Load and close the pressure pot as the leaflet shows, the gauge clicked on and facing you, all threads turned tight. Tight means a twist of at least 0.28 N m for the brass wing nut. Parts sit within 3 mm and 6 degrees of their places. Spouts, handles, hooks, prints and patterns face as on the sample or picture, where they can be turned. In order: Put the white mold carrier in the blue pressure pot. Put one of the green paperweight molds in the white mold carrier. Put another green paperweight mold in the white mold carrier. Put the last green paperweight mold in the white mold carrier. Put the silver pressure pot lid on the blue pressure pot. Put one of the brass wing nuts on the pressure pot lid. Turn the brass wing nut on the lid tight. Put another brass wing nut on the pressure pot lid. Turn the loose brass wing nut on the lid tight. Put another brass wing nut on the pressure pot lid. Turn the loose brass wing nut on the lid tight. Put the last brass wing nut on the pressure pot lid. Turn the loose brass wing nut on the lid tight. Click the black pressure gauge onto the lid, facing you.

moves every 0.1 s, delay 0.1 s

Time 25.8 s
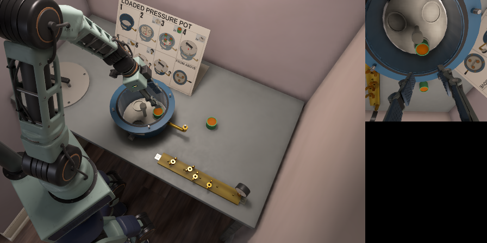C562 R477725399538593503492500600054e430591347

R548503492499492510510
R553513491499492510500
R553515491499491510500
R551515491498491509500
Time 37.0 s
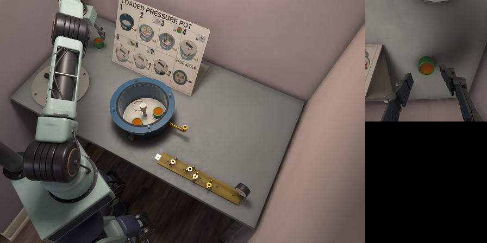C562 R396748497505597524402500520064e418650402

R499515503e501514503
R499523504
R501525505
R501521505
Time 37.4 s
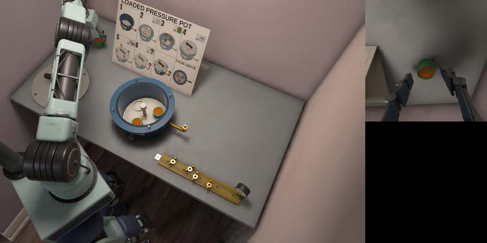C562 R396756499505597523402500520064e417658404

R501513504
R500506502
hold
hold
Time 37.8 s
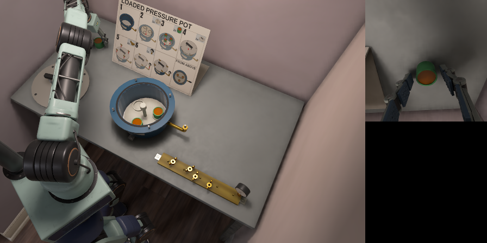C562 R396760500505597523402500520064e416662404

R500500499500499500477
hold
hold
hold
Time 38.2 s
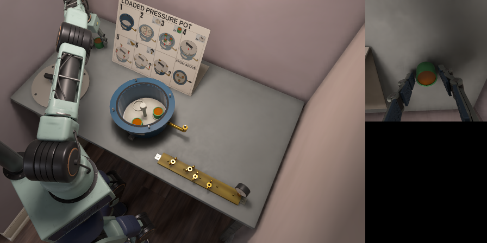C562 R396760500505597524402500519044e416661404

hold
hold
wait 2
R500493501
R501485499
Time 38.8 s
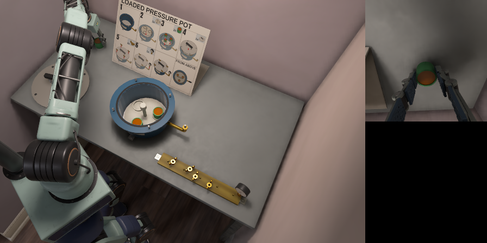C562 R396759500505597523402500519042e416661404

R505474492500498500500
R510468483500495500500
R518471471500492500500
R524479460500490500500
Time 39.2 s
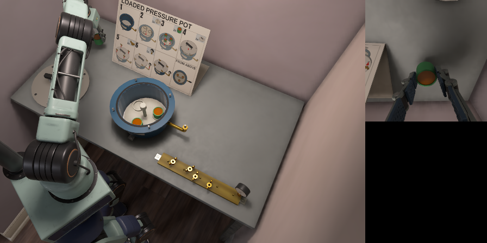C562 R401747493504597524401500513042e424644400

R527484455499490500500
R528484455499490500500e536460471
R527484456499489500500
R528484455499489501500
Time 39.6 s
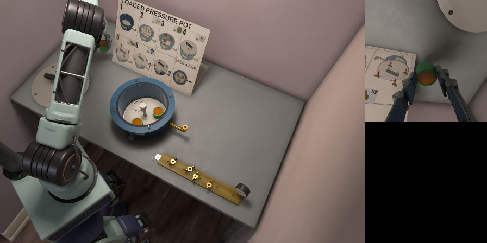C562 R412740474500597525400501497042e439625387

R527485455499490501500
R527485456499490500500
R527485456499490500500
R527484456499490500500
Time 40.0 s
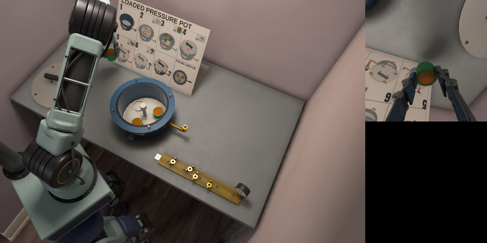C562 R424734455496597525402500483042e449612371

R528484456499489500500
R528485457499489500500e523485457
R528485457499490500500e522487456
R527484456499490500500
